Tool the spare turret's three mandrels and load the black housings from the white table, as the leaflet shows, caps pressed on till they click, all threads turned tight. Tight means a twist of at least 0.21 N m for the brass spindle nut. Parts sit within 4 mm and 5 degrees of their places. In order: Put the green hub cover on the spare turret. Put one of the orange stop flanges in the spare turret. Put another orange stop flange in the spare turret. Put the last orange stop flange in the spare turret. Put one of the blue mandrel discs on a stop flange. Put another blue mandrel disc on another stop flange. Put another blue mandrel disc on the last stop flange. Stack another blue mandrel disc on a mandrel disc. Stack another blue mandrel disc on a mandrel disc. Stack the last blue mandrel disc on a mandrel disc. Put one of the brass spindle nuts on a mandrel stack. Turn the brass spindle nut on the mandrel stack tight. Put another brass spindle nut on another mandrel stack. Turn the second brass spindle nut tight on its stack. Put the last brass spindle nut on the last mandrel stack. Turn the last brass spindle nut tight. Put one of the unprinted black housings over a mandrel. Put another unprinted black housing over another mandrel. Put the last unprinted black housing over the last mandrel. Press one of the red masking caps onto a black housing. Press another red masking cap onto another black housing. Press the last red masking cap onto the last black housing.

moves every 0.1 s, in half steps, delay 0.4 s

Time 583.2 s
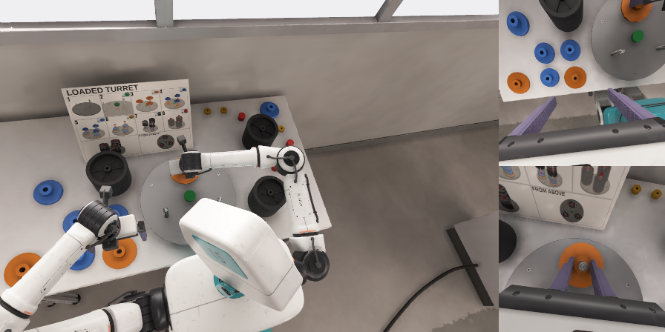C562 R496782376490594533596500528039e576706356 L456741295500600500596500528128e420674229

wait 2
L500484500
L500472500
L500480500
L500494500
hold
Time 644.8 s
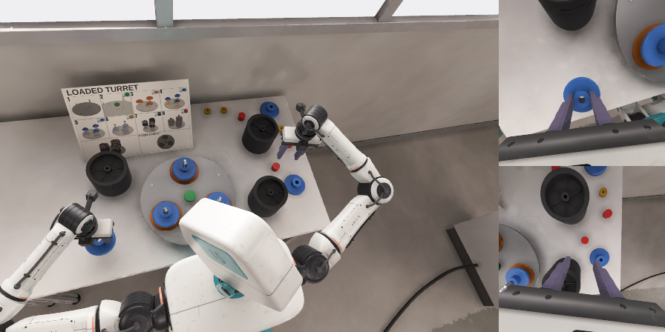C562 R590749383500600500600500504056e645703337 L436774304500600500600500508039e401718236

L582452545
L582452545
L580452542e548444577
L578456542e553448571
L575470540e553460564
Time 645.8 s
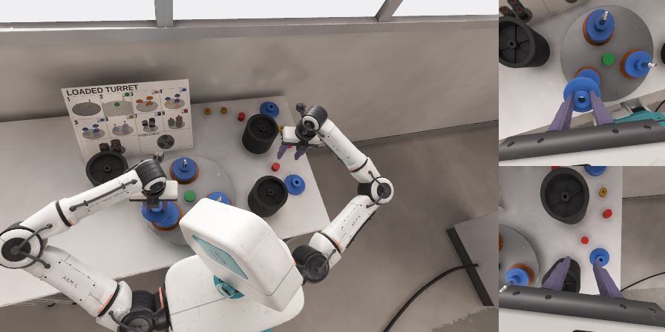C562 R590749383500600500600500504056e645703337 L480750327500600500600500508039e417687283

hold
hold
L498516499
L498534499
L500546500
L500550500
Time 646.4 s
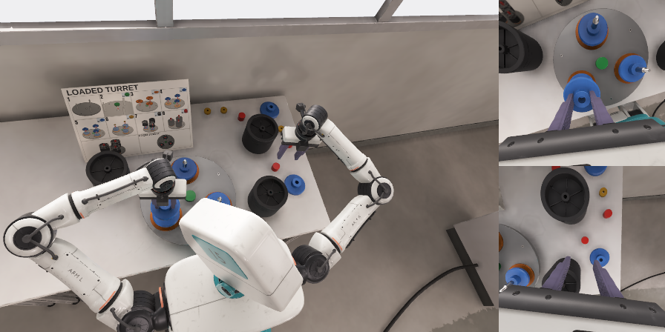C562 R590749383500600500600500504056e645703337 L484754329500600500600500508039e421687288

L500548500
L498542499500500500518
L500524500
hold
hold
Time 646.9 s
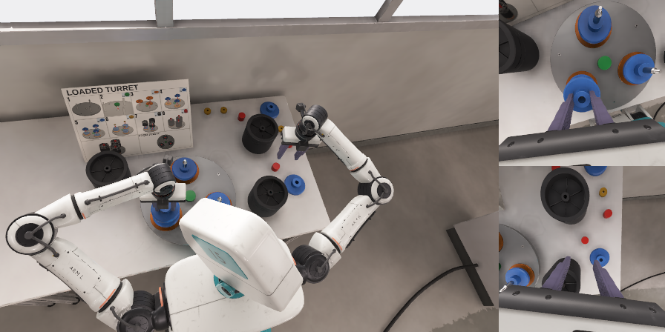C562 R590749383500600500600500504056e645703337 L484763329500600500600500508039e420691290

hold
hold
hold
hold
R510512497 L496482499
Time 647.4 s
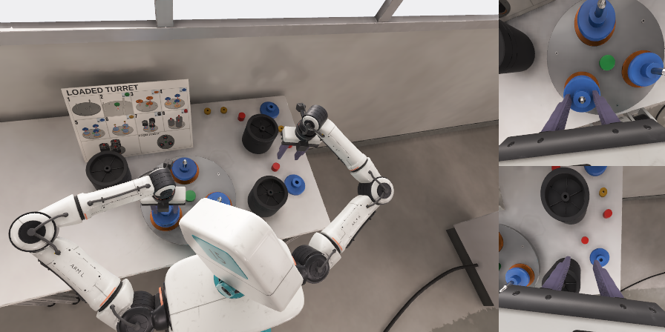C562 R590749383500600500600500504056e645703337 L484769329500600500600500508057e419694291

R522530493 L489462500e499480485
R539552487500498500500 L469442503
R549570482500498500506 L443432505
R554578480500498500500 L420444504
R556580480500496500500 L404462507
R558580481 L397476509
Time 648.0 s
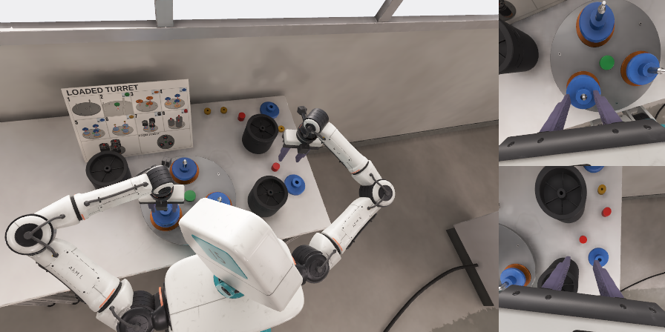C562 R594754382500600500600500504056e648705335 L482763329500600500600500508057e419692289

R554574481500498500500 L395486508e474518450
R542556485500498500500 L392494509e477518453
R527538491 L392494509
R512518496 L392496509
L397498507
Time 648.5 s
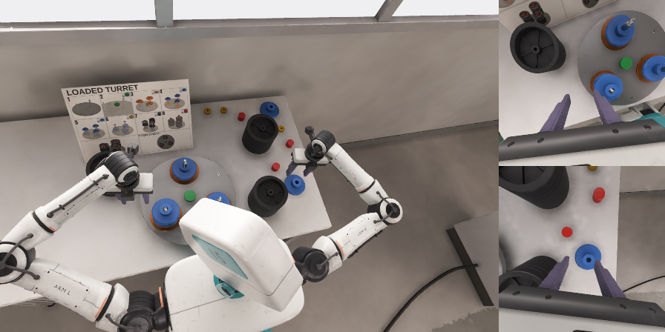C562 R609775377500600500600500507062e659715324 L458751331501600500600499508057e410694275

L421498505500498504500
L447498504
L475498504
hold
L499500502
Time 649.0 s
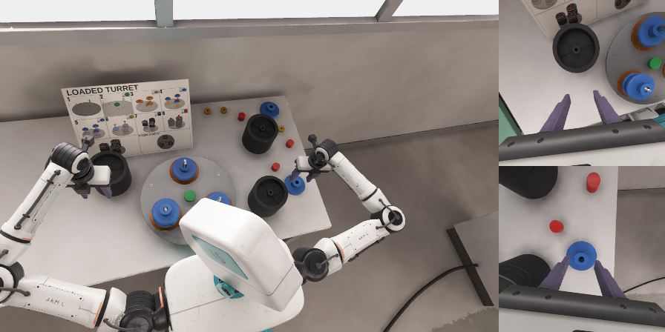C562 R614782375500600500600500508062e662719318 L430750333501600500600499508057e405700265

hold
R500504500
R501526498
R501548498
R501552498
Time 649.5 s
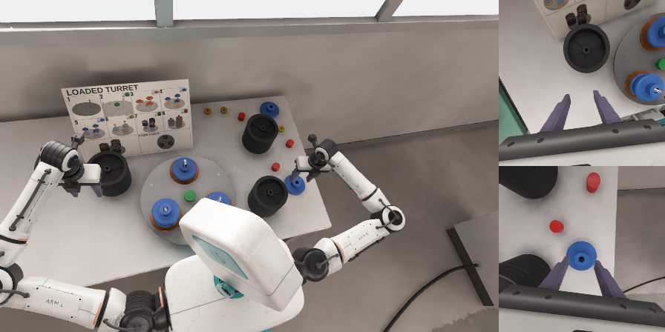C562 R614782375500600500600500508062e662719318 L425749334500600500600500508057e405700264

R500544500
R500524500
R500508500
hold
R500500500500500500460
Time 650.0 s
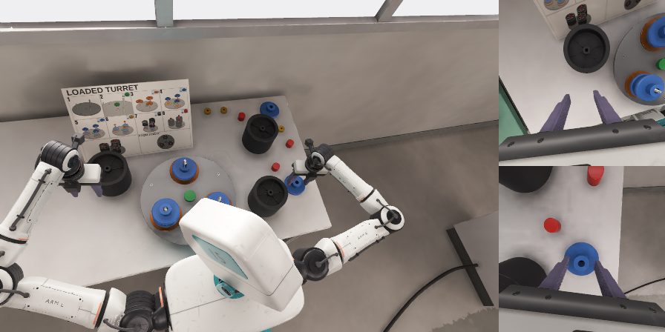C562 R614791375500600500600500508062e662720318 L425749334499600500600501508057e405700264

R500498500500500500460
R500498500500500500460
R500500500
hold
hold
R500500500500500500460
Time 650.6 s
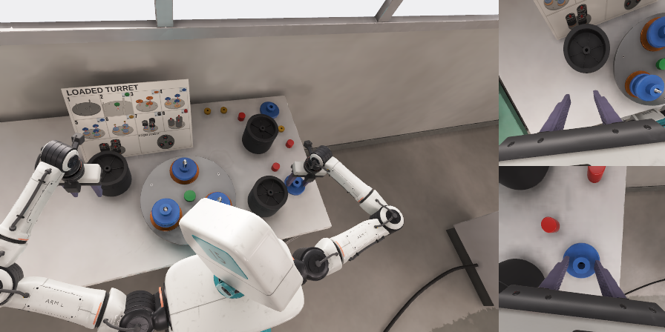C562 R614793375500600500600500508062e662720318 L425749334499600500600501508057e405700264

R500500500500500500490
R500500500500500500490
R500500500500500500490
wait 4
R500484500
R498462499
R498432499
R498408499e497482503
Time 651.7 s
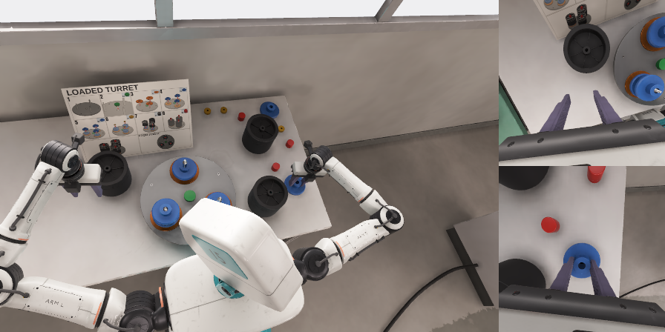C562 R614793375500600500600500508039e662720318 L425749334499600500600501508057e405700264

R491398497e492476510
R481400493e490474516
R464408487
R449416481
R433430473
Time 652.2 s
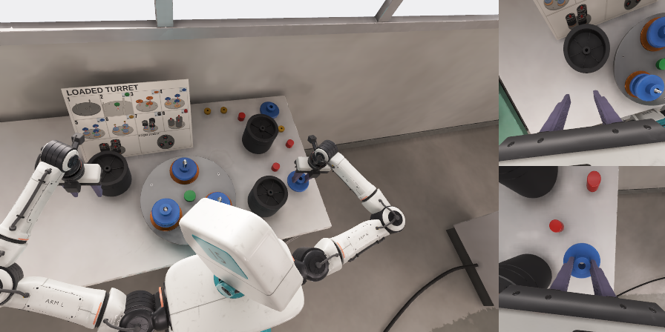C562 R614780375500600500600500508039e662718318 L425749334499600500600501508057e405700264

R422444469
R412462466
R406476465e460462541
R404488465e455464541
R403496462e449464541
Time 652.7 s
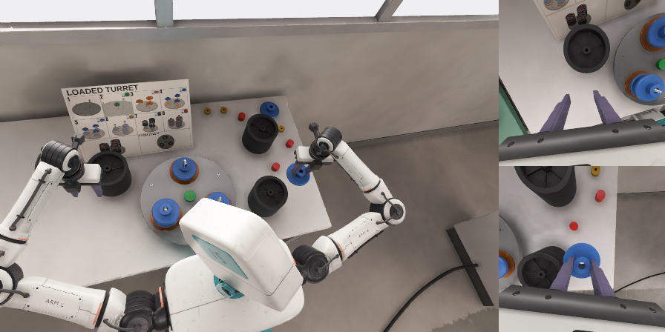C562 R602756370500600500600500508039e658711324 L425749334499600500600501509057e405700264

R403502462
R402506464
R403508462
R403510462
R402510464e419470534
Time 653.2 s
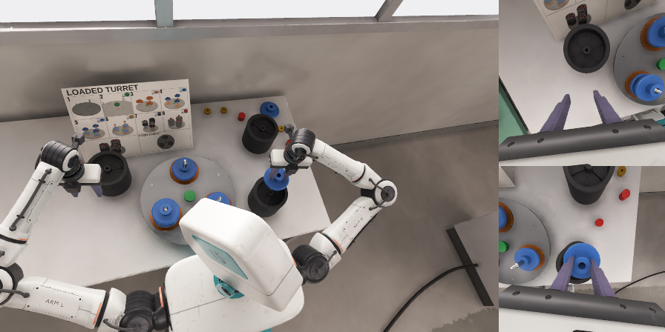C562 R577750361501600500600499508039e646701336 L425749334499600500600501509057e405700264

R402510464e415470528
R404508465e412476525
R410508467e413484521
R429506474e431488513
R453504483e456494505
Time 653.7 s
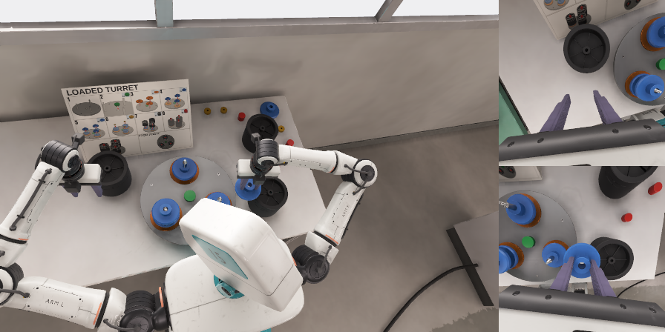C562 R551752350501600500600499508039e625693347 L425749334499600500600501508057e405700264

R477502492e480498501
hold
hold
hold
R501516503
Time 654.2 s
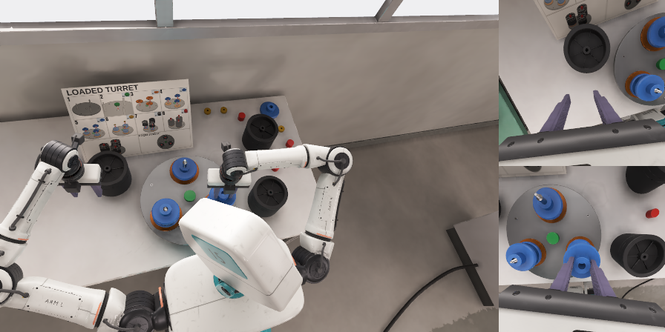C562 R530754342501600500600499508039e605688352 L425750334499600500600501509057e405700264

R500534504
R501546503
R502550501
R500546500
R499540502500498500518
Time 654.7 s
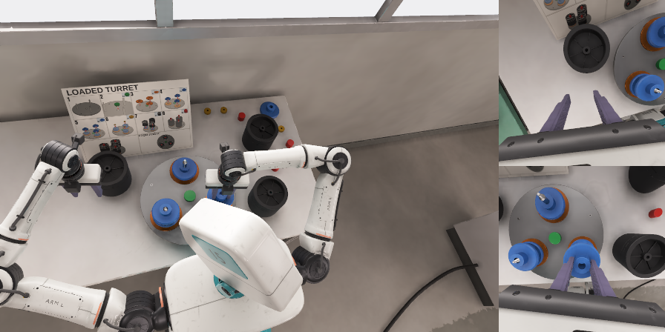C562 R530756342500600500600500508039e604689352 L425749334499600500600500508057e405700264

R499524502
hold
hold
hold
hold
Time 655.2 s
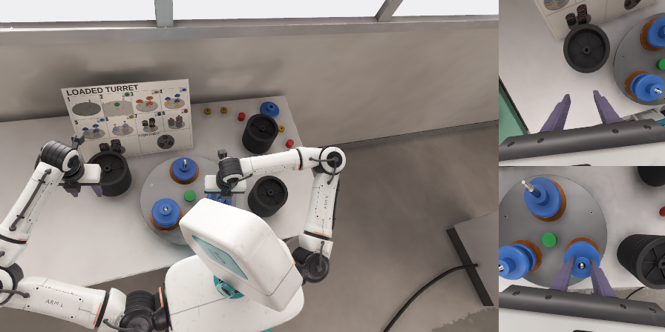C562 R530768342500600500600500508039e604695355 L425749334499600500600501508057e405700264

hold
hold
R503484503
R508466512502500501500e512478490
R520454537506500500500
R534452564508500501506
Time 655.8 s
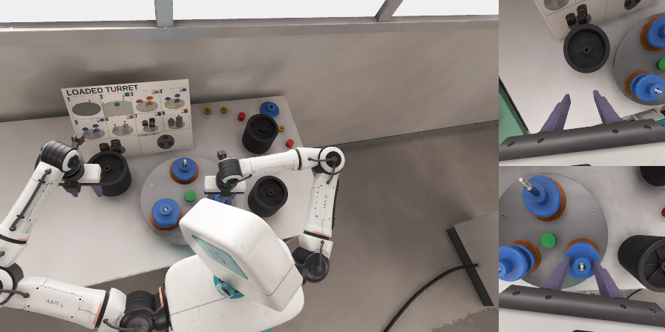C562 R530769342500600500600500509057e604695355 L425749334499600500600500509057e405701264

R544464582508502501500
R550480591511502500500 L500500500
R553490594513500500500
R553494594513500500500
R553494594513500499500
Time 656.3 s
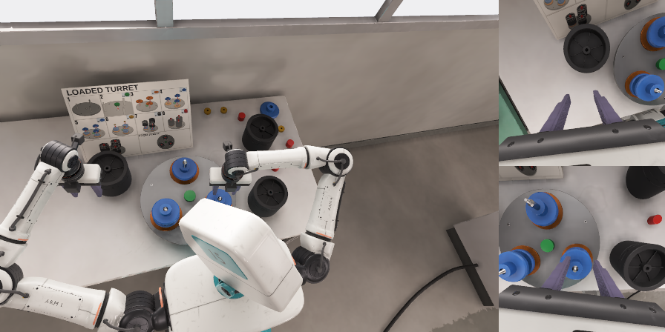C562 R534760350500600504600500509057e609692352 L425749334500600500600500509057e405700264

R553494594513500499500e532506488
R553494594515500501500e532508488
R552492596515500501500e527510491
R553494594513500500500e522512493
R553494594513500500500e517512495
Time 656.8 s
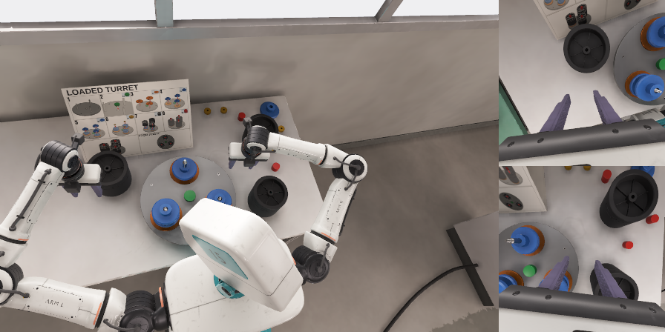C562 R548757376499599514600500508063e622696350 L425749334499600500600501508057e405700264

R551494593515500501500e512508496
R552492596515500501500
R552494596515500501500
R551498593513500500500
R551504593513500500500
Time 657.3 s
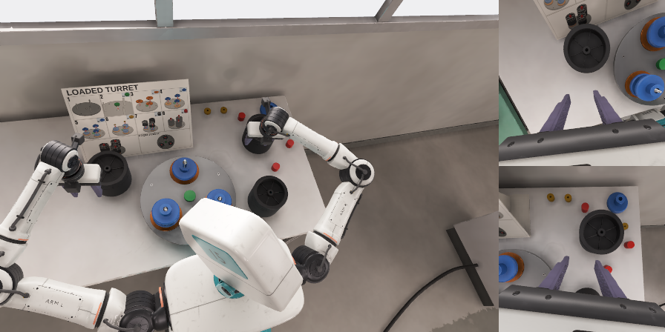C562 R562755401498597525600500508063e629699348 L425749334499600500600500508057e405700264

R550510595515500501500
R549520593515502501500
R546528589515502501500
R542544584513500500500
R537560573511500500500
